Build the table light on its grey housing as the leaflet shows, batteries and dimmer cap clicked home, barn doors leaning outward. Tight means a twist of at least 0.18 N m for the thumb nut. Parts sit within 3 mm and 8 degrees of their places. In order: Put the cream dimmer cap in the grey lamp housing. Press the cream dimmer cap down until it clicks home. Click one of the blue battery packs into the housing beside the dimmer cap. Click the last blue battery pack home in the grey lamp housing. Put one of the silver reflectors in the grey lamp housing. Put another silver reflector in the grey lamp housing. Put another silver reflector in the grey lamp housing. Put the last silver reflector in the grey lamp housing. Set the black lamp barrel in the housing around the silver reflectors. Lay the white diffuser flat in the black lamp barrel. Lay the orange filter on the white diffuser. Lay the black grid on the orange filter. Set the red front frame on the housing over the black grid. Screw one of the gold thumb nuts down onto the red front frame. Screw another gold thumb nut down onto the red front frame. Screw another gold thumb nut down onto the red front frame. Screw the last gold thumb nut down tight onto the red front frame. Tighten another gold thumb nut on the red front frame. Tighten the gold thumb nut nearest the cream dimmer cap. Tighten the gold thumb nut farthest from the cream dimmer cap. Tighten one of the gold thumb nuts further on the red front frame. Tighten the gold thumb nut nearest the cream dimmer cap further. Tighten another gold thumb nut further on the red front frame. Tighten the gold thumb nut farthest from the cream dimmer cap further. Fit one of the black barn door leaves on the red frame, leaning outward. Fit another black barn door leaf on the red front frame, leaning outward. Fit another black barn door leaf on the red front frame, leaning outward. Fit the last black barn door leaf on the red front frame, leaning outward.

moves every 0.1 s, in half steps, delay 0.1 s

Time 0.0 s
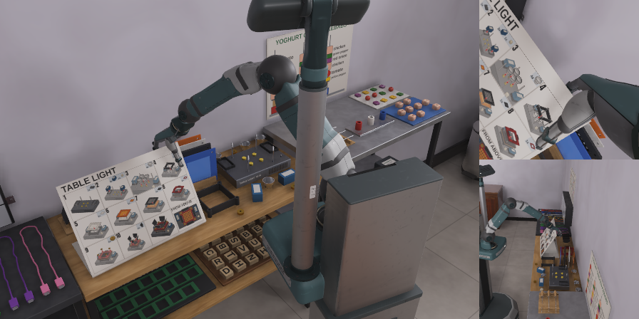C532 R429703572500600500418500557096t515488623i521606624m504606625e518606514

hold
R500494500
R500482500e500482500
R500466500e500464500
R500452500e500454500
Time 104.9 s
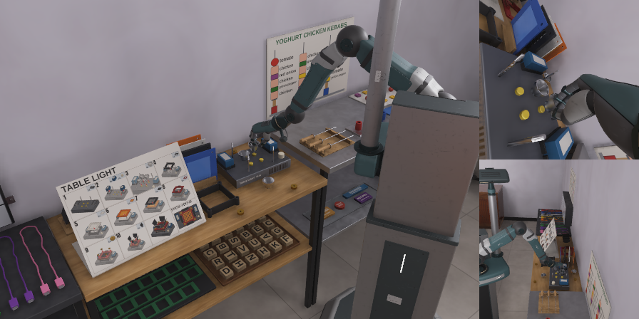C532 R510733642489595528408480533001t515541623i524556625m506556625e582613595

R504532499t501514495i498492496m499492496
R502520499
R500510500
hold
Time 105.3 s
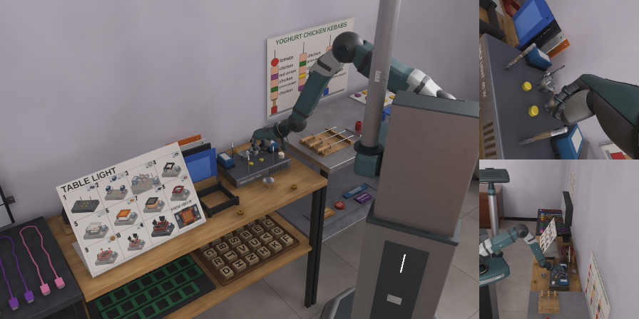C532 R510739642485594530409475533001t514540623i523556624m506556624e579618597

R502502499
hold
hold
R500500500
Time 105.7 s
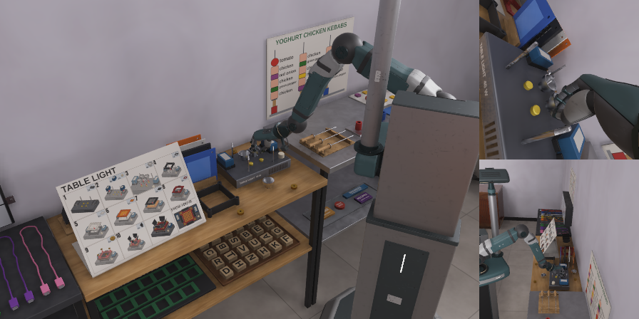C532 R510740642485594530409475533001t514540623i523556624m506556624e579618597

hold
hold
Rt501507498i500496499m500496498
Rt500501500i500501500m500499500
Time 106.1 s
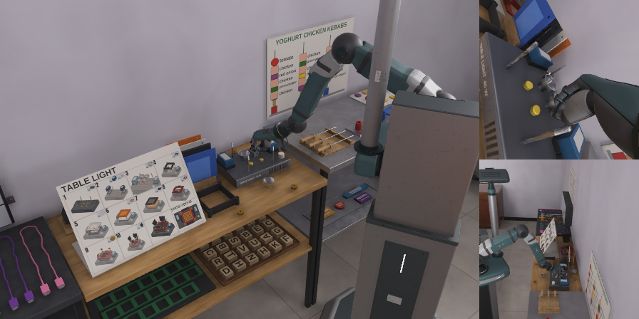C532 R510740642485594530409475533001t514540623i523556624m506556624e579618597

Rt500498500i500502500m500502500
Rt500498500i500503500m500503500
hold
hold
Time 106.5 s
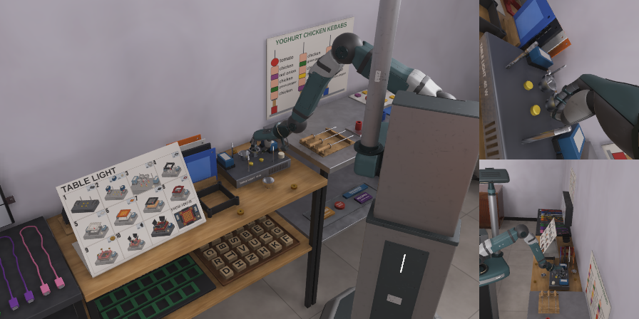C532 R510740642485594530409475533005t514538624i523558624m506558625e579618597

R500492500i500499500
R500480500i500498500
R502468499
R502458499t500497500i500501500
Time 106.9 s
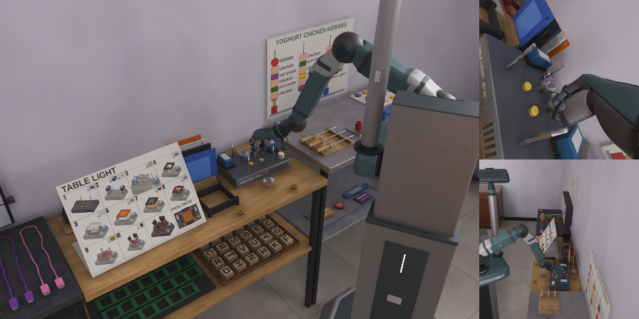C532 R510738642485594530409475533006t514537624i523558625m506559625e580617597

R500464500t500496500m500501500
R500478500i501503501m500501501
R500492500t501498501
hold
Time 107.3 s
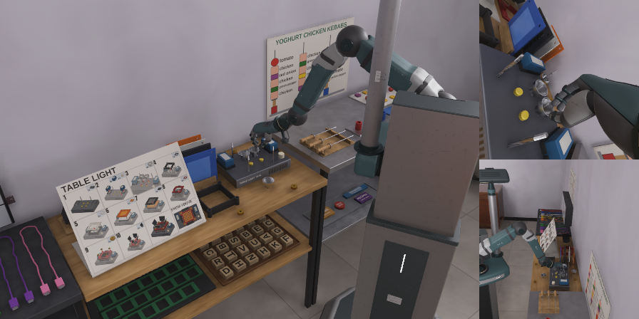C532 R510731641485594530409475533011t514534624i523560625m506560625e582612595

Rm500501500
hold
hold
R481492509494506505500t500499500i500501500
R460486517486512508500
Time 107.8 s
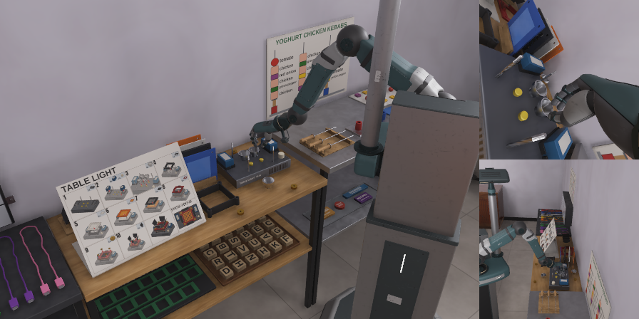C532 R510731642485594530409475534012t515533625i524560625m506561625e582612595

R439478525480516510500
R428476528477518512500
R434478526478518511500
R450482519483514507500
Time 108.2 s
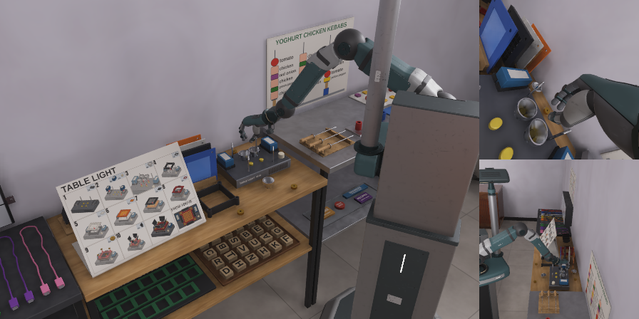C532 R495726647481597516417475550014t515532625i524561625m506561625e580616596

R473488510491508504500
hold
hold
hold
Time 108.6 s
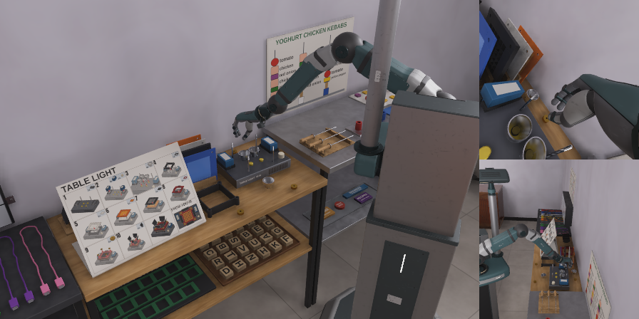C532 R492725648479597512419476554014t515532625i524561625m506561625e579617596

B501500501
B509500506
B525500514
B541501525
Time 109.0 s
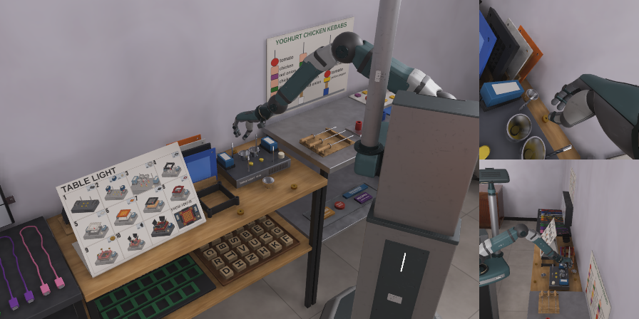C532 R492725649479597513419476553014t515532625i524561625m506561625e580617597

R501500504 B550502533
B551502533
B544502527
R502500499 B531501519
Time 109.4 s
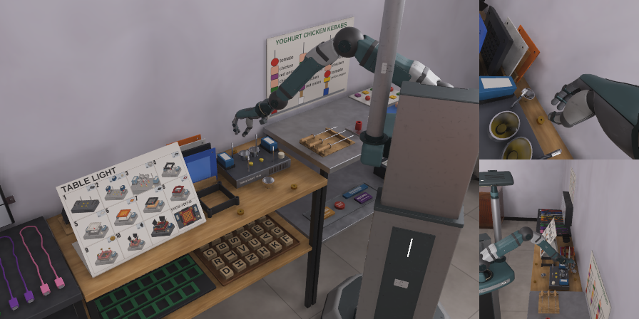C532 R491725655478597511415476546014t515532625i524561625m506561625e583617609

R502500499 B514501508
hold
hold
hold
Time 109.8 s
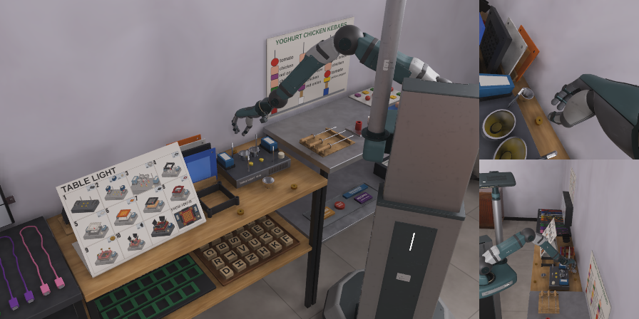C532 R491725656478597510413476544014t515532625i524561625m506561625e584617615

R502500503
hold
hold
hold
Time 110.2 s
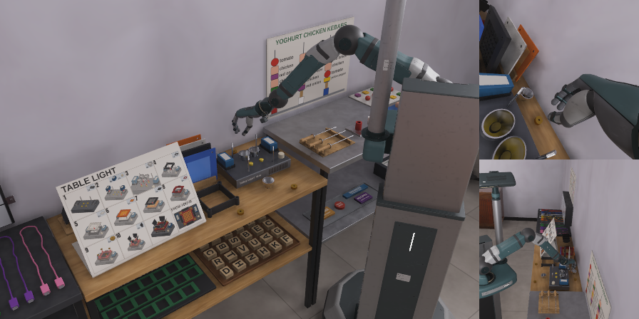C532 R491725657478597510414476544014t515532625i524561625m506561625e584617615

R484508496496502500500
R464518489490506503500
R434534480481510506500
R414548475474514508500
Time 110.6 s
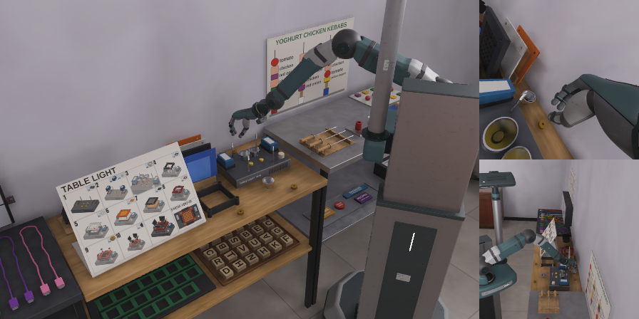C532 R484729655476597504416477549014t515532625i524561625m506561625e581624614

R417562476476512507500
R434568480482510505500
R461558488489506504500
R484542493
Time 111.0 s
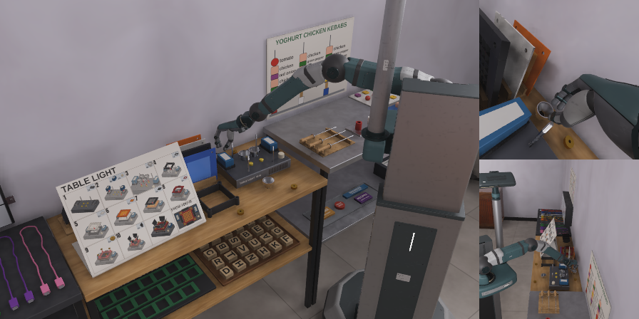C532 R469742650473596492420483558014t515532625i524561625m506561625e575645613

R497522499
R500510500
hold
hold
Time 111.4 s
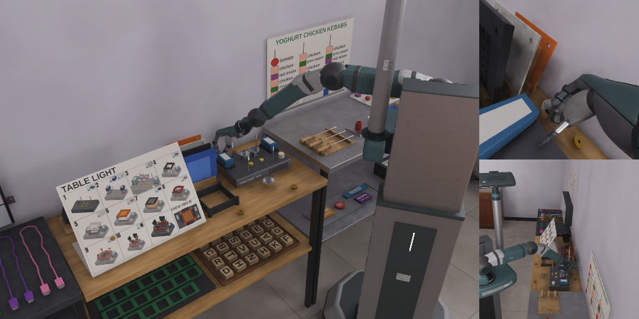C532 R469745650473596492421482558014t515532625i524561625m506561625e574648613

hold
R499514498
R498528497
R500534496
R499528498
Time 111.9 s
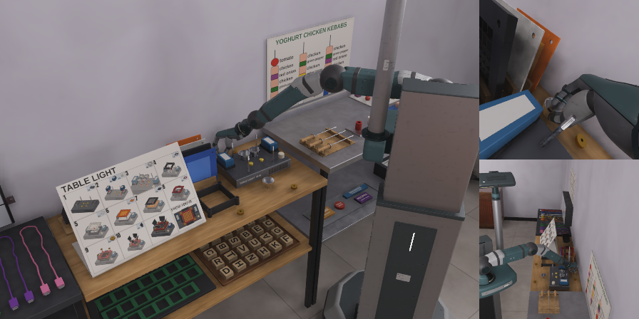C532 R469748649473596492421482558014t515532625i524561625m506561625e574651613

R500516500
hold
hold
hold
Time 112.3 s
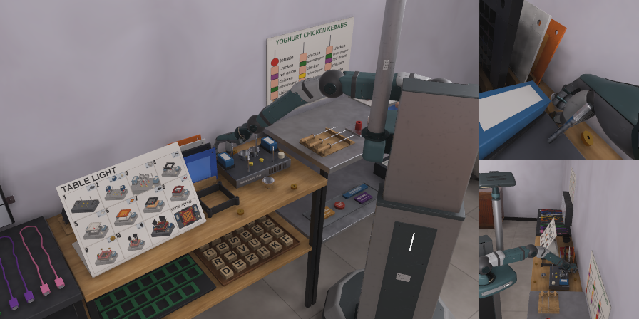C532 R469751649472596492421482558014t515532625i524561625m506561625e574655613

Rt500506500i500495500m500495500
hold
Rt500506500i500494500m500495500
Rt500503500i500497500m500499500
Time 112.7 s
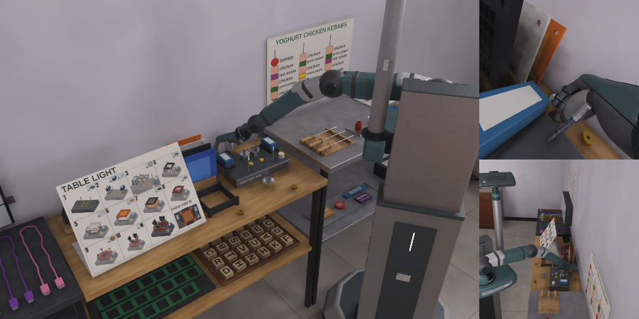C532 R469751649472596492421482558007t515536625i524558626m506558626e574655613

Rt501508497i499497498m500497498
Rt502516494i498494497m500493496
Rt502521491i498492496m500490494
Rt502519492
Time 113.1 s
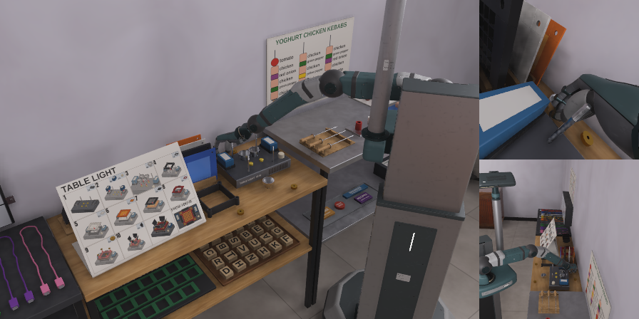C532 R469751649472596492421482558004t515538624i523556625m506558626e574655613

R502502499
R502496499t501517493
R502486499m498490496
R503460498
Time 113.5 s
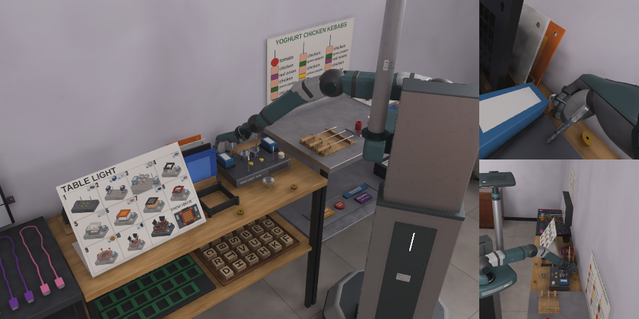C532 R468750649472596492421482558001t516540624i523555624m508557625e574654613

R505430497
R506400494
R509382492
R515376489
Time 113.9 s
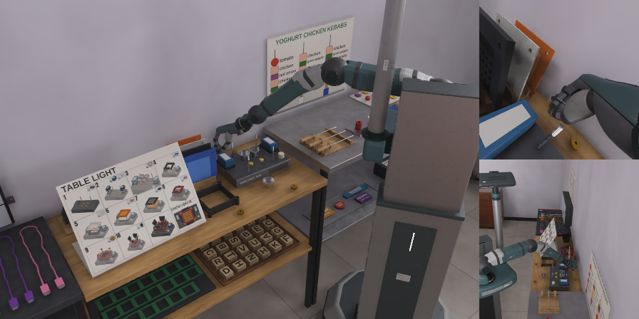C532 R469738649472596492421482558001t515540623i523556625m507556625e575641612

R521384484
R542410469499498498500
R565442452
R586474437500496500500
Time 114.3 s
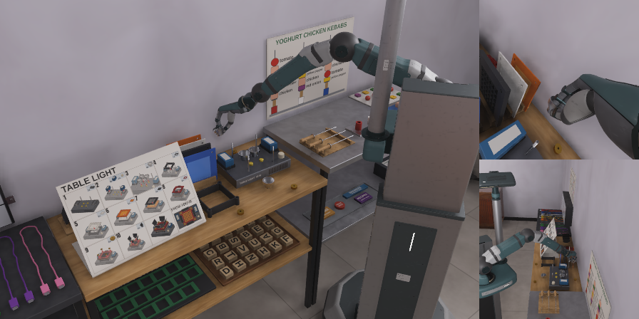C532 R475714645472596492420482558001t515540623i523556625m507556625e581619609

R597498431500496500500
R598524433499496498500
R590548440499496498500
R572572452499496498500
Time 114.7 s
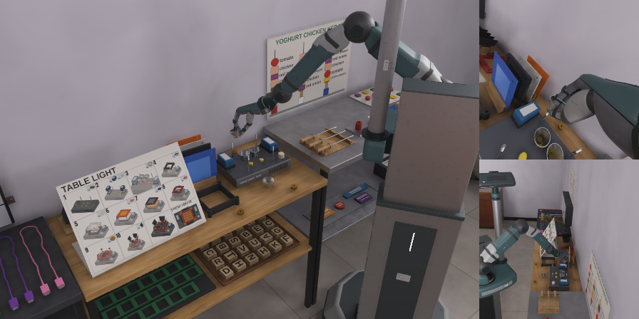C532 R494713632472595491419481556001t515540623i523556625m507556625e589603604

R552584466
R529572479499498498500
R513546490
R502522496
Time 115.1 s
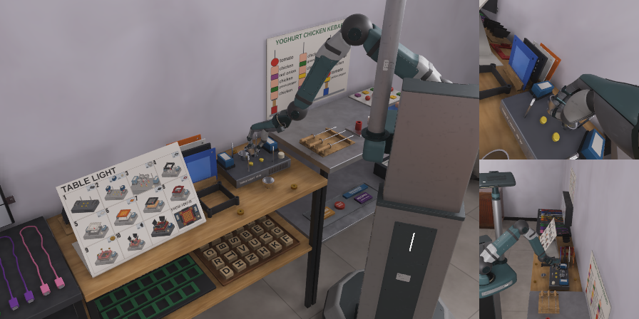C532 R505728625472596490418482554001t515540623i523556625m507556625e586606603

R500508500
R500504500
hold
hold
